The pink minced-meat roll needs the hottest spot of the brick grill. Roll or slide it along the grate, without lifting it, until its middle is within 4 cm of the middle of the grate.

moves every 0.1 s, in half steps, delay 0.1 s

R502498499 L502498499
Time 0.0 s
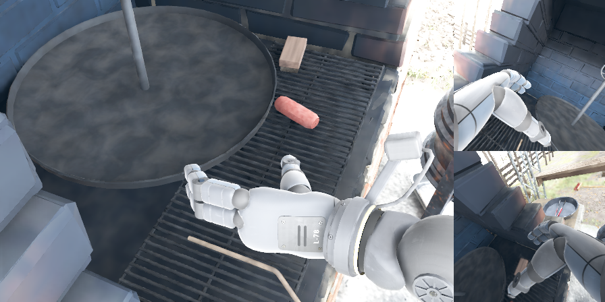C548 R560583443417555493513533593083t517489604i526592607m507592607e650516453 L501591330466541585594513532083t517511604i526408607m507408607e562641269

L507500510498502496500
L515506526495506489500
L523512547491508482500
L532520567488510475500
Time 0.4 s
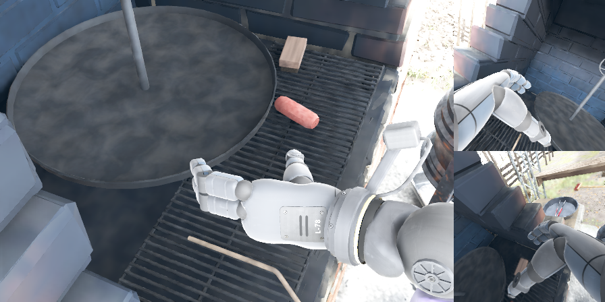C548 R560583443417555493513533593083t517489604i526592607m507592607e650516453 L504593336472546584596506528083t517511604i526408607m507408607e558640273

L540526578487510473500
L546530582485510474500
L550532580485508478500e484488559
L551534578487504482500e481484538
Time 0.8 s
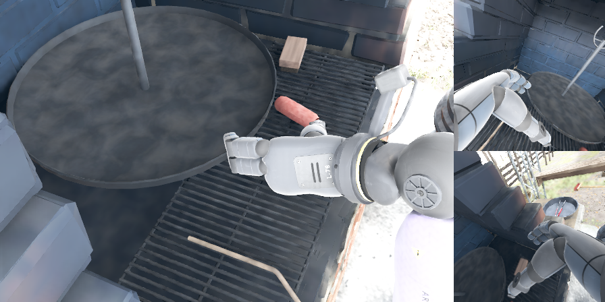C548 R560584444417555493514533593083t517489604i526592607m507592607e650516453 L513600353488559580597490522083t517511604i526408607m507408607e553637286

L552538575487500486500e477482527
L552542575489498490500e481482529
L551544573489494496500e481482529
L553546572491490500500e483478533
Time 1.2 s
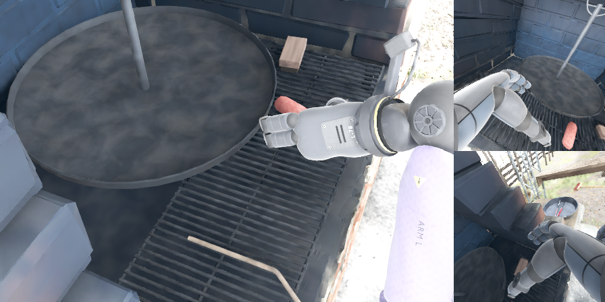C548 R560584444417555493514533593083t517489604i526592607m507592607e650516453 L524610370490566574596485525083t517511604i526408607m507408607e549634293

L552550570491488504500e500490547
L552552570493484508500e522504558
L549552565494482512500
L542546555495480513500
